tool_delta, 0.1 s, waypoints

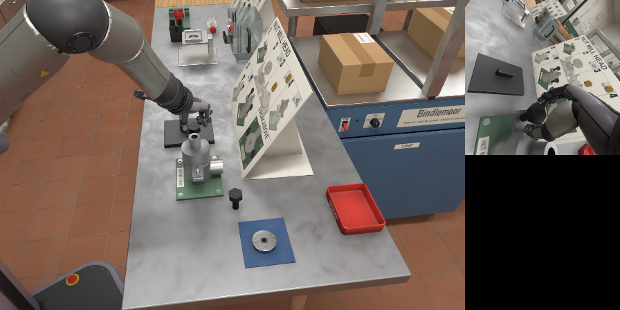R -101 566 715, 0 100 0, 62 0 79, 45, tips 13 11 104, 20 69 105, 5 69 105, -8 34 56. Base. Camera 1491, -1 68 73, 100 1 0

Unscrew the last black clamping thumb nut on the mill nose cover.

R501498500500500500501t500500500i501500500m500500500r500500499
